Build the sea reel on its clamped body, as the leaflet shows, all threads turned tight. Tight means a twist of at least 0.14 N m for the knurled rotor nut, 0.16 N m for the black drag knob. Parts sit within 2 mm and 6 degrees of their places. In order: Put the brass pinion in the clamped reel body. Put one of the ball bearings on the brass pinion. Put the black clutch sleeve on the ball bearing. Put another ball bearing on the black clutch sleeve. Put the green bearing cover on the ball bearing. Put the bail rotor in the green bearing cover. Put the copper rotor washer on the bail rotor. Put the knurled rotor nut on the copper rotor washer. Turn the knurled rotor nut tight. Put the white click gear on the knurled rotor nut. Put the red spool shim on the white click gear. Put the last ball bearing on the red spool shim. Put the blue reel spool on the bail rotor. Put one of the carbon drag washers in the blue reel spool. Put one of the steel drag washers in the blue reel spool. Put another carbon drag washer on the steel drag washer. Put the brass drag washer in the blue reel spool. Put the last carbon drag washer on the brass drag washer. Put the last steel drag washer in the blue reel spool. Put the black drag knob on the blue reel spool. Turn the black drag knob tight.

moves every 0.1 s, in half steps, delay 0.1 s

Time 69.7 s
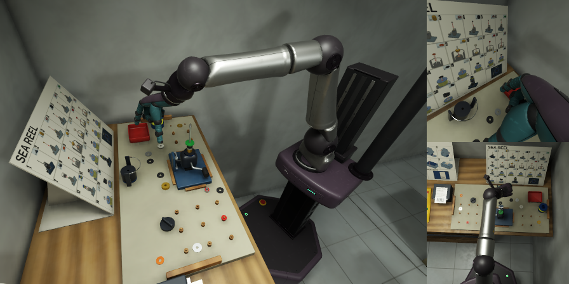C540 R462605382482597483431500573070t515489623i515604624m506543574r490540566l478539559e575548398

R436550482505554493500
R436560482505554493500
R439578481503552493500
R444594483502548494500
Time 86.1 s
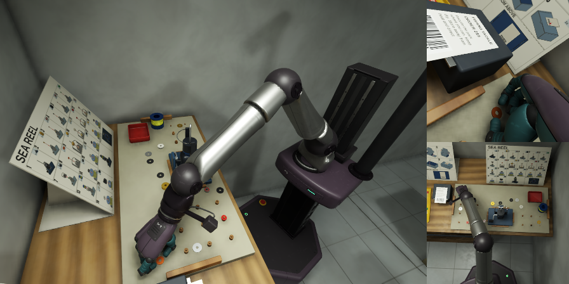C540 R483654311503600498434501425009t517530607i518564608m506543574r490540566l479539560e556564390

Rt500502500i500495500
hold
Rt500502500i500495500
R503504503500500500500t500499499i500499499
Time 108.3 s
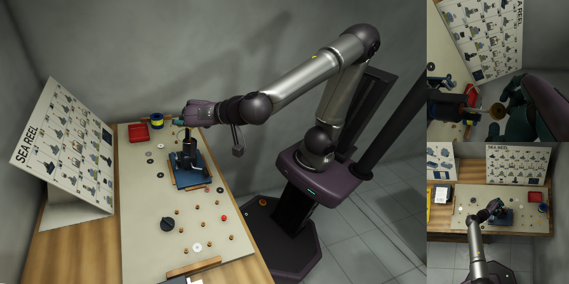C540 R495603392475568569403487478023t517521606i517573607m506543574r490540566l479539560e605537409

Rt500505500i500495500
hold
hold
Rt500502500i500495500
Ri500495500
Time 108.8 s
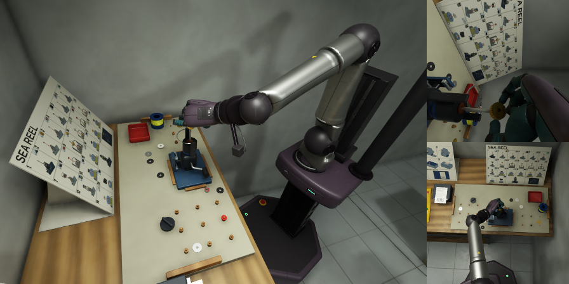C540 R495603392475568569403487478016t517525606i517568608m506543574r490540566l479539560e605537409

Rt500497500i501495500
Ri500498500
Rt500501499i500498499r500500499l500500499
Rt501505499i501497498m500500497r500500497l500500498
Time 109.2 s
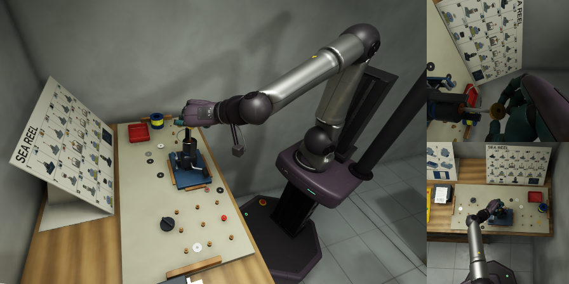C540 R495602392475568569403487478016t517523606i518564608m506543574r490540566l479539560e605537409

Rl501500497
Rt500504499i500496499m500500497r500500497
Ri500496499m500500497r500500497l501501497
Rt500503499m500500497r500500497
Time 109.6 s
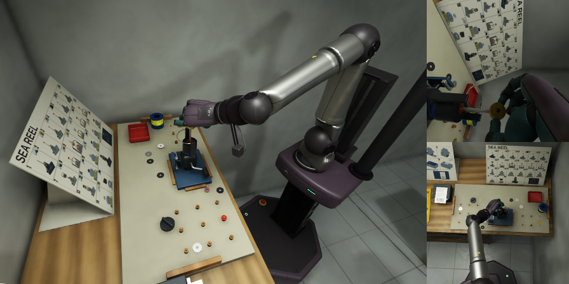C540 R495603392475568569403487478012t517527606i518564607m507543571r490540563l479539557e605537409

Ri501495498m500500497r500500497l500500498
Rm500500497r500500497l500500498
Rm500500497l500500498
Rt500502499m500500497r500501498l500501498
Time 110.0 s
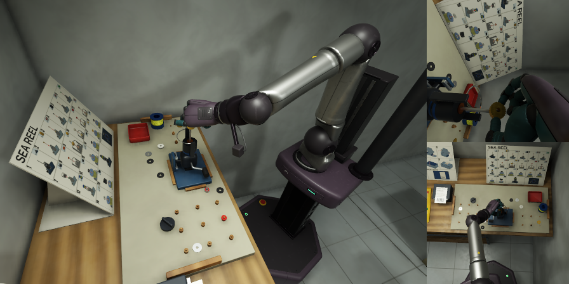C540 R495602392475568569403487478011t517528606i518564608m507544566r490540559l479540553e605537409

hold
Rm500501498r500501499l500501499
hold
Rr500501499l500501499
R501498503
R502494501
R503488499496500499500m500501499r499501499
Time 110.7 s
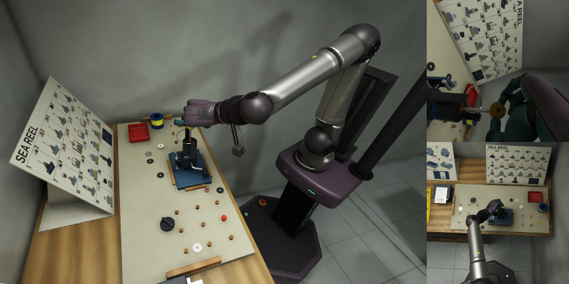C540 R495602392475568569403487478011t518528606i518564608m507545563r490541557l478541551e605537409

R503482499489500496500
R502482501479498492500
R501486503466496487500
R500490504457494483500
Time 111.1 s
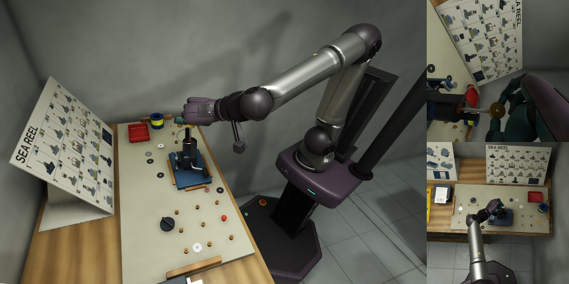C540 R495601392476571566403488478011t518528606i518564608m507546563r490542556l478542551e606537409

R500494506452492481500
R500494506450492480500
R498496506450492480500
R497496507448492480500
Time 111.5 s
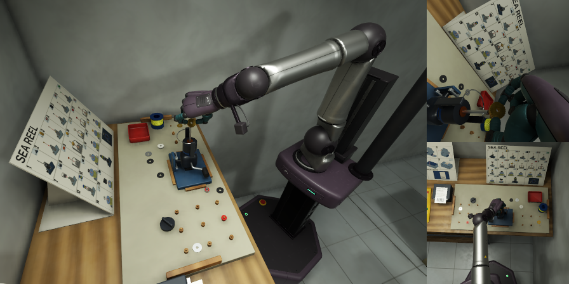C540 R495601392483588544403493477011t518528606i518564608m507546563r490542556l478542551e610537411

R497496507447492482500
R499496508447492482500
R497496507447492482500
R499498508447492482500
